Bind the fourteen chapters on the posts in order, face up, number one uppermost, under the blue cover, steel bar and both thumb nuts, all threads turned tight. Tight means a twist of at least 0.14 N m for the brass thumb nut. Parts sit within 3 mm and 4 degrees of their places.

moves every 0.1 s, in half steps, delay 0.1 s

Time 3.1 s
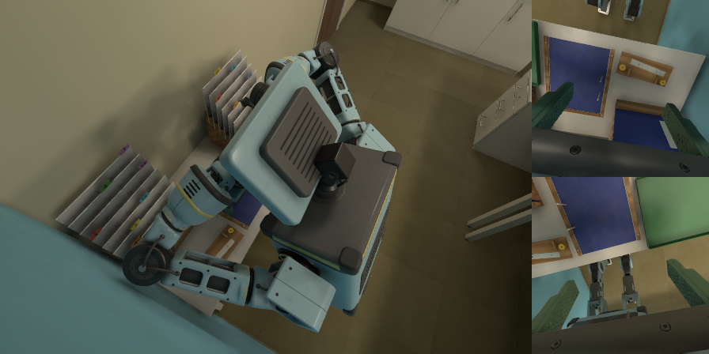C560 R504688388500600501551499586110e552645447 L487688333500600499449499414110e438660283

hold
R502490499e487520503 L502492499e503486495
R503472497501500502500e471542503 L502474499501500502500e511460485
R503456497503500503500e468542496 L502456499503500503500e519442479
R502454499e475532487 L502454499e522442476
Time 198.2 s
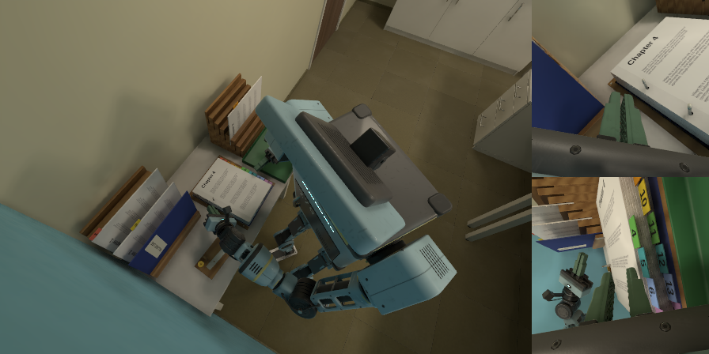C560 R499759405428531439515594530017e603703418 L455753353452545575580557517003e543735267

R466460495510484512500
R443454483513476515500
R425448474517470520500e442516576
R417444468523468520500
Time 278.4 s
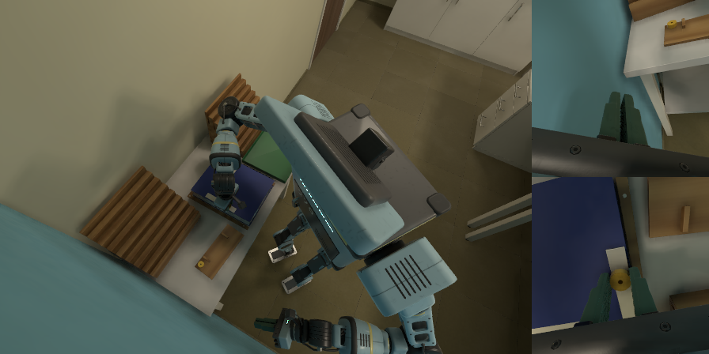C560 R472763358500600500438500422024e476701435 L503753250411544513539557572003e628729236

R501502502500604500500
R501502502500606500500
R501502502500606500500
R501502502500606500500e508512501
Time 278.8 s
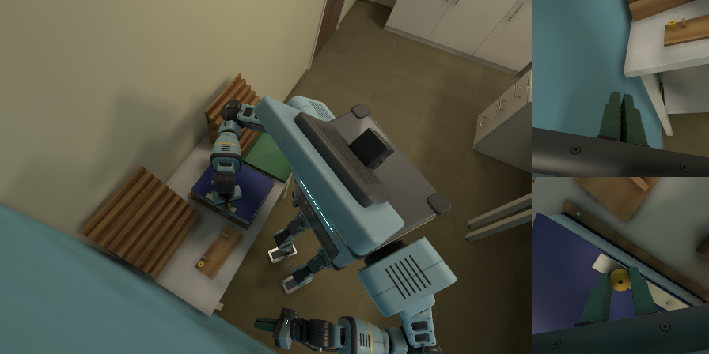C560 R472763358500600500401500490024e478705435 L503753250411544513539557572003e628729236

R501502502500604500500
R501502502500604500500
R501502502500604500500
R501502502500604500500
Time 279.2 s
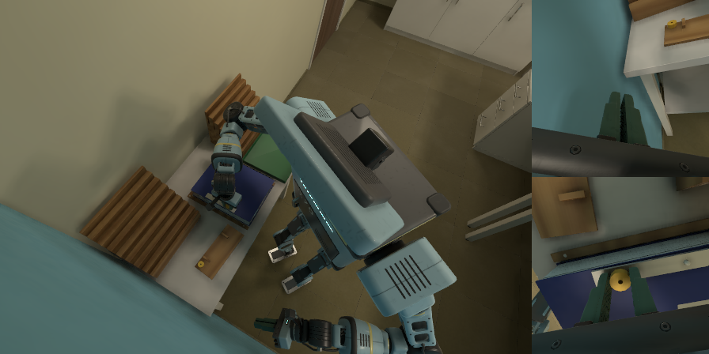C560 R471763358499600500423500564024e480708435 L503753250411544513539557572003e628729236

R501502502499604498500
R501502502499604498500
R501502502500606500500
R501502502500604500500
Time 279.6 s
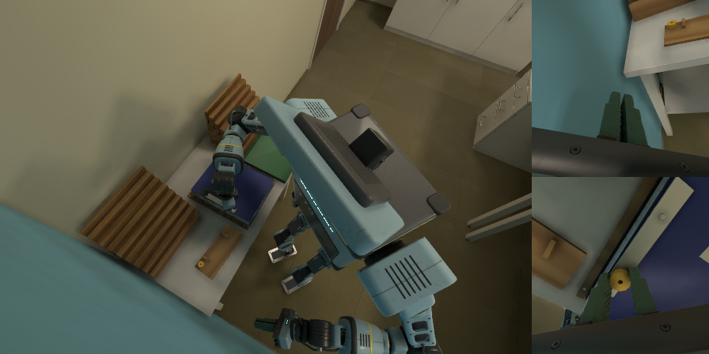C560 R471763358499600500492500600024e484713434 L503753250411544513539557572003e628729236

R503502500500604500500e517522496
R503502500502604499500
R503502500499604498500
R503502500499606498500
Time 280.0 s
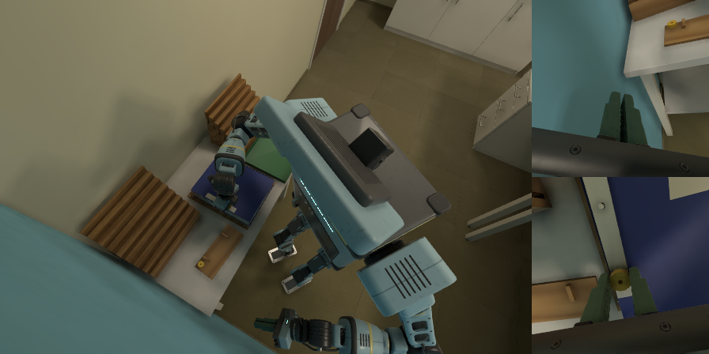C560 R471763358499600500565501576024e489719433 L503753250411544513539557572003e628729236

R503502500500606500500
R503502500500604500500
R503502500500596497500
R503502503500560497500
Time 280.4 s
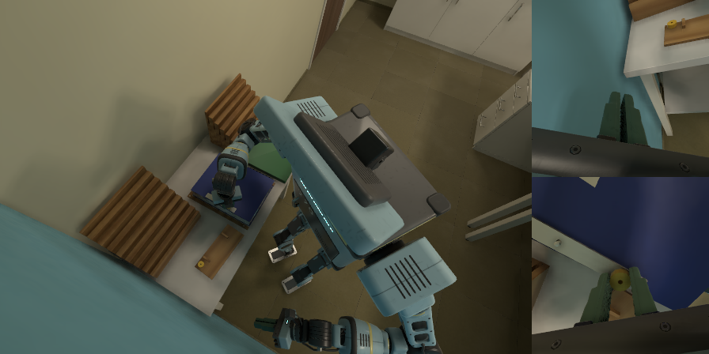C560 R471763358500600500600500509024e496727429 L503753250411544513539557572003e628729236

R501502502500522500500
hold
hold
R500500500500500500500
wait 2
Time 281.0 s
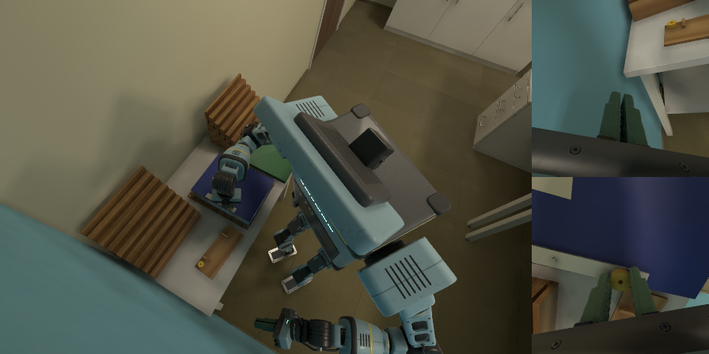C560 R471763358500600499600500499024e497728429 L503753250411544513539557572003e628729236

hold
R501502502500452500510
R501502502500406500500
R500502500500390500500
R500500500500390500500
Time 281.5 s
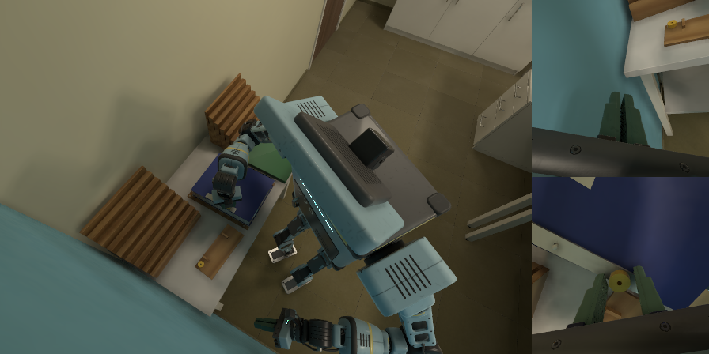C560 R472763359500600500590500543034e492723432 L503753250411544513539557572003e628729236

R500500500500392500500
R500500500500390500500
R500500500500390500500
R499500498499392498500
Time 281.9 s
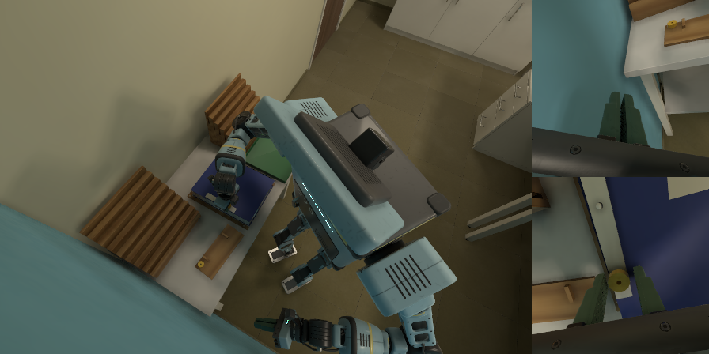C560 R472763359499600500529500596034e486716434 L503753250411544513539557572003e628729236

R500500497499390498500
R500500500500390500500
R500498500500392500500
R500500500500392500500
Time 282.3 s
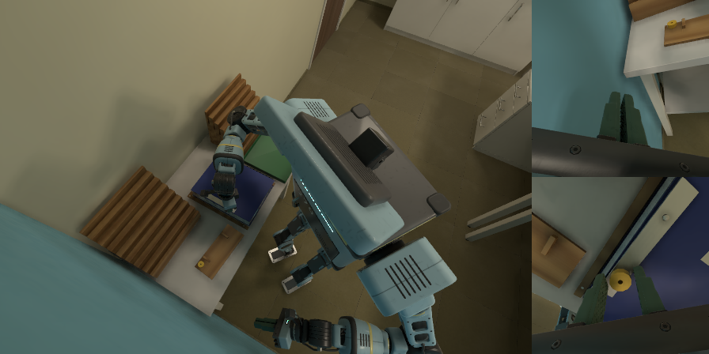C560 R472763359500600500449500586034e482710435 L503753250411544513539557572003e628729236

R500500500500392500500
R500500500500390500500
R500500500500392500500
R500500500500392500500
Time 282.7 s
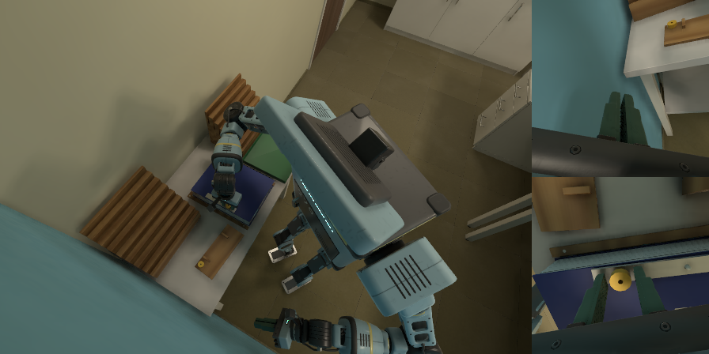C560 R472763359500600500402500521034e479706435 L503753250411544513539557572003e628729236

R500500500500390500500
R500500500500390500500e484478500
R499500498500390500500
R499500498500392500500
